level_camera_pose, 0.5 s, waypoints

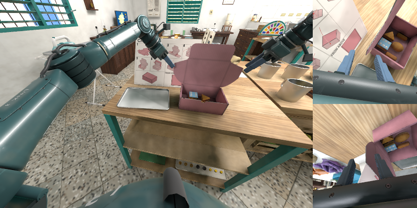R 421 176 473, -35 86 38, -60 11 -79, 45. L 73 185 554, 64 74 20, 20 9 -98, 46. Base. Camera 1190, 0 64 77, 100 0 0
R605544368465586538440511421045 L518546388564574520520509402046 B500500500

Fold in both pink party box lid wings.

R601554372465586538440511421042 L526555389564574520520510402043
